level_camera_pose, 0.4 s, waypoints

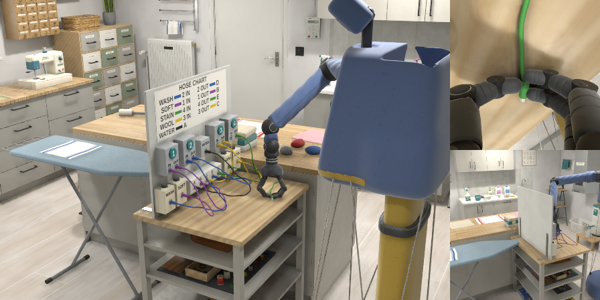R 213 1131 2594, 1 99 -14, 100 -2 -5, 4, tips 0 -16 157, 15 7 159, -15 13 160. Base. Camera 1134, -1 32 95, 100 2 0
R553783898501599486600498495004t500500500i500500500m500500500 B500500500

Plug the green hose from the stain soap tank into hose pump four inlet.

R553781898501599485600498495000t500510495i500491496m500491495
